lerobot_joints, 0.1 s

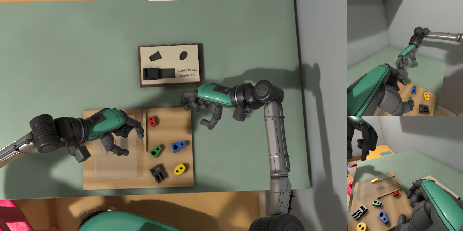R joints 68 17 -59 44 110 -83 -38, 528 -32 98, -57 27 -77, 40 92 3, 25, tips 17 19 106, 16 75 107, 6 43 75, -10 40 66, -21 39 60. L joints 25 57 -23 129 76 -58 36, 406 86 200, -20 -57 -80, -93 38 -3, 23, tips 15 -20 124, 15 -73 125, 6 -44 74, -10 -41 65, -22 -40 58. Torso joints 280. Base. Camera 280 -56 1352, 19 6 -98, 30 -95 0
{"right_j1.pos": 67.5, "right_j2.pos": 16.8, "right_j3.pos": -59.4, "right_j4.pos": 43.8, "right_j5.pos": 110.1, "right_j6.pos": -82.7, "right_j7.pos": -38.3, "right_grip.pos": 26, "right_thumb_x.pos": 16.5, "right_thumb_y.pos": 19.0, "right_thumb_z.pos": 106.3, "right_index_x.pos": 16.3, "right_index_y.pos": 74.5, "right_index_z.pos": 107.5, "right_middle_x.pos": 6.1, "right_middle_y.pos": 43.5, "right_middle_z.pos": 74.6, "right_ring_x.pos": -10.0, "right_ring_y.pos": 40.3, "right_ring_z.pos": 66.1, "right_little_x.pos": -21.3, "right_little_y.pos": 39.2, "right_little_z.pos": 60.0, "left_j1.pos": 25.0, "left_j2.pos": 56.7, "left_j3.pos": -23.4, "left_j4.pos": 128.7, "left_j5.pos": 76.4, "left_j6.pos": -58.3, "left_j7.pos": 35.8, "left_grip.pos": 24, "left_thumb_x.pos": 15.0, "left_thumb_y.pos": -20.2, "left_thumb_z.pos": 124.1, "left_index_x.pos": 15.3, "left_index_y.pos": -73.3, "left_index_z.pos": 125.4, "left_middle_x.pos": 6.5, "left_middle_y.pos": -43.8, "left_middle_z.pos": 73.6, "left_ring_x.pos": -9.9, "left_ring_y.pos": -40.7, "left_ring_z.pos": 65.0, "left_little_x.pos": -21.6, "left_little_y.pos": -39.5, "left_little_z.pos": 58.4, "t1.pos": 279.9, "forward.pos": 0.0, "left.pos": 0.0, "turn_left.pos": 0.0}

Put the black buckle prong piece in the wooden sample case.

{"right_j1.pos": 68.2, "right_j2.pos": 14.3, "right_j3.pos": -60.9, "right_j4.pos": 42.7, "right_j5.pos": 108.7, "right_j6.pos": -87.6, "right_j7.pos": -44.9, "right_grip.pos": 26, "right_thumb_x.pos": 16.5, "right_thumb_y.pos": 18.6, "right_thumb_z.pos": 106.5, "right_index_x.pos": 16.2, "right_index_y.pos": 74.6, "right_index_z.pos": 107.5, "right_middle_x.pos": 6.1, "right_middle_y.pos": 43.5, "right_middle_z.pos": 74.7, "right_ring_x.pos": -9.8, "right_ring_y.pos": 40.3, "right_ring_z.pos": 66.4, "right_little_x.pos": -21.0, "right_little_y.pos": 39.2, "right_little_z.pos": 60.3, "left_j1.pos": 24.6, "left_j2.pos": 59.5, "left_j3.pos": -15.3, "left_j4.pos": 127.5, "left_j5.pos": 86.1, "left_j6.pos": -58.5, "left_j7.pos": 40.7, "left_grip.pos": 25, "left_thumb_x.pos": 15.1, "left_thumb_y.pos": -20.5, "left_thumb_z.pos": 124.2, "left_index_x.pos": 15.3, "left_index_y.pos": -73.3, "left_index_z.pos": 125.4, "left_middle_x.pos": 6.5, "left_middle_y.pos": -43.8, "left_middle_z.pos": 73.2, "left_ring_x.pos": -9.9, "left_ring_y.pos": -40.8, "left_ring_z.pos": 65.4, "left_little_x.pos": -20.9, "left_little_y.pos": -39.5, "left_little_z.pos": 59.3, "t1.pos": 279.9, "forward.pos": 0.0, "left.pos": 0.1, "turn_left.pos": 0.0}
